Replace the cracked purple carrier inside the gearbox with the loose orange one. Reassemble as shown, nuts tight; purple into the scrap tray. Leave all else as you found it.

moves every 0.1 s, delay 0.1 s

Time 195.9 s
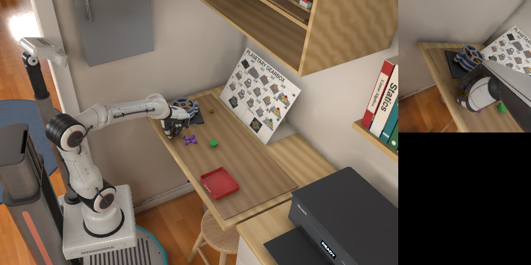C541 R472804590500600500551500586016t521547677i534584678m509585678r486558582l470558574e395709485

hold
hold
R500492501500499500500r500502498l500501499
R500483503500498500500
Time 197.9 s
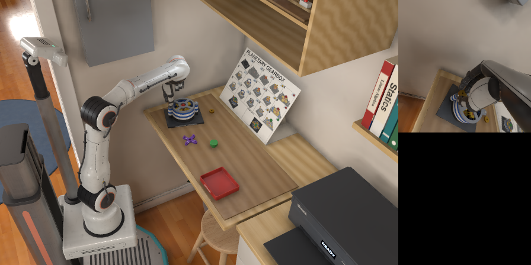C541 R467781622500600499477501597016t521546677i534584678m509585678r486561579l469560572e416711511

hold
R500499499
hold
R500499499501500500500
R499500499
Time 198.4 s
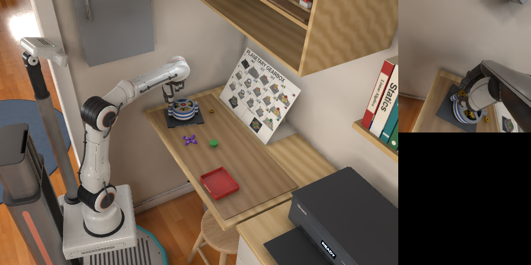C541 R468781622500600499477501597016t521546677i534584678m509585678r486561579l469560572e416711511

R499501499501499500500
R499503499
R500504499
R500504499
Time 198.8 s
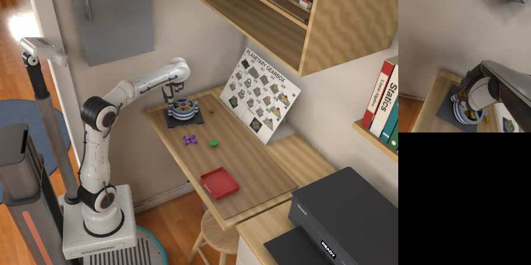C541 R467782622500600500476500597016t521546677i534584678m509585678r486561579l469560572e416711511

R500503499
hold
hold
R500500500500513501500
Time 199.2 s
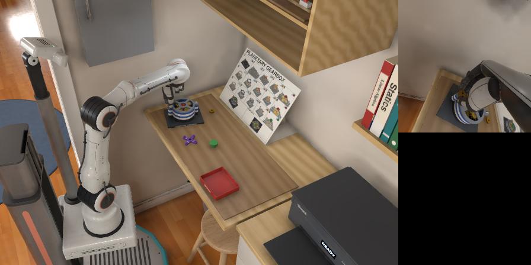C541 R467783622500600500476500597016t521546677i534583678m509584678r486561579l469560572e416711511

R500500500500525501500
R499499499500529500500
R499499499500529499500
R499500499500527499500
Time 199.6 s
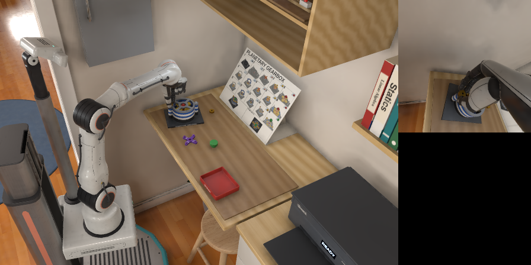C541 R467783622499600500512501599016t521546677i534583678m509585678r486561579l469560572e411709506

R499500499500525499500
R499499499500525499500
R499500499500525499500
R499500499500526499500
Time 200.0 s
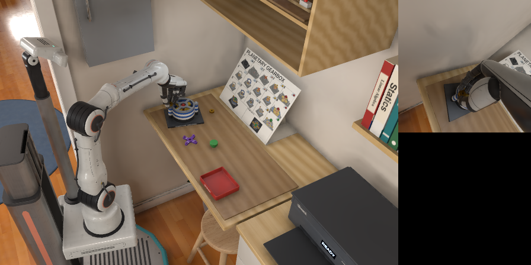C541 R467783622499600500549501587016t520547677i534583678m509585678r486561579l469560572e407708501

R499500499500526499500
R499500500499525499500
R499499500499516500500
hold
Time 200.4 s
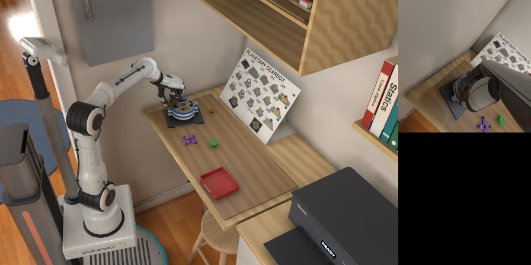C541 R467783623499600501578500563016t520547677i534583678m509585678r486561579l469560572e406708502

hold
R500500499t502511497i499496499m500494498
Rt501504499i500499499m500498499
Rt500499500i500501500m500501500
Rt500499500i500501500m500501500
Rt500498500i500502500m500502500
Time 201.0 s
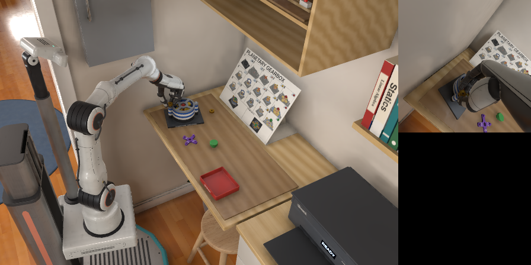C541 R467783623499600500579500561018t520545677i534584678m509587678r486561579l469560572e406709503

Rt500498500i500503500m500502500
Rt500495500i500506500m500505500r500499501l500499501
Rt501496500i500506501r500498506l501498505
Ri500504500r500498505l500498504
Rt501500500i500502500r500498509l501498508
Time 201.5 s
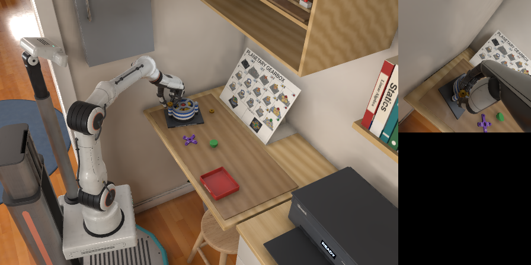C541 R467784623499600500579501561028t520541677i534590678m509591678r486559581l469559573e406709503

R501499498t501501500r500500506l500499505
R511499495500498499500m500500499r500500505l500500504
R520499493500496499500r500500503l501500502
R503499508500495500500r500500503l501500502
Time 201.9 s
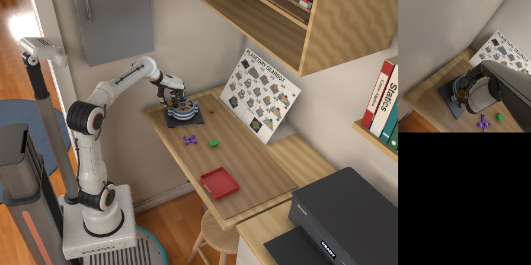C541 R469783622500600500578500562029t521541677i534592678m509592678r486558590l469557581e407709502

R479499526500494500500r500500503l501500502
R468499516500494500500r500499502l500499502
R474499492500494499500t505507498
R499498471501494500500t501502499l501499501
